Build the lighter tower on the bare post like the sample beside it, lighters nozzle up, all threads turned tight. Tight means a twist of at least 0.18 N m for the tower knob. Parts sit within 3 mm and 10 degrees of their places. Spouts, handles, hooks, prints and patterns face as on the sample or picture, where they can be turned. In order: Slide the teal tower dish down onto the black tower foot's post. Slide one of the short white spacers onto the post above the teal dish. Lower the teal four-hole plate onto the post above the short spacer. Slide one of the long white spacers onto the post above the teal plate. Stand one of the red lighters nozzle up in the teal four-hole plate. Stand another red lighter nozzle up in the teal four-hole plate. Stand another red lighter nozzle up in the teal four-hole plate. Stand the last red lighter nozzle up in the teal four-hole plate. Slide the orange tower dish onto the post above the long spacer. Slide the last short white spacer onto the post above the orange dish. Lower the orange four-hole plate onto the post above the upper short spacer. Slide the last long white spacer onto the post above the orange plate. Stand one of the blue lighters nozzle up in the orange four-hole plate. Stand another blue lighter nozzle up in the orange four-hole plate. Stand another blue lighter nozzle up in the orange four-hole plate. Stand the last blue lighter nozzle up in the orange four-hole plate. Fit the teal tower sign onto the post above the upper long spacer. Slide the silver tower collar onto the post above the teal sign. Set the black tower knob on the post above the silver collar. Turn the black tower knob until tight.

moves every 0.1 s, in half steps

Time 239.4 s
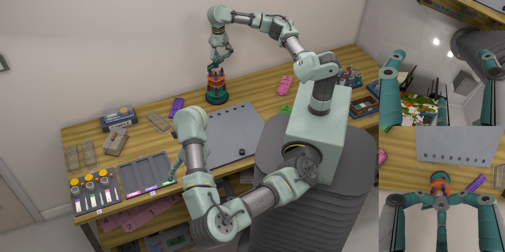C547 R517780623500600499400500508026t500478631i518510631m482510632e586734605 L490741422501600500536500593142t500582647i571459647m429459647e503708358

R475502594502506500500
R483508565502504500500
R494508534
hold
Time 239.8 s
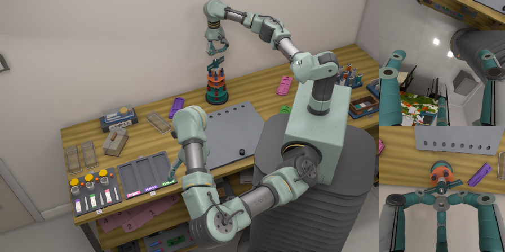C547 R513781634500600499400500510026t500478631i518510631m482510632e575734602 L490741422501600500536500593142t500582647i571459647m429459647e503708358

hold
R502496498
hold
hold
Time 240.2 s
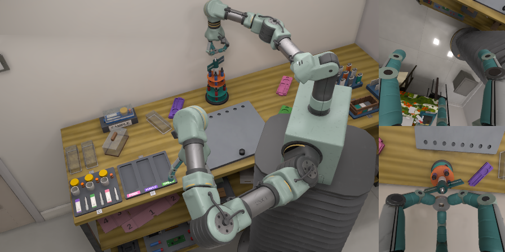C547 R513781635500600499400500510026t500478631i518510631m482510632e575734602 L491741422501600500536500593142t500582647i571459647m429459647e503708358

hold
hold
R502498496
R504496494
hold
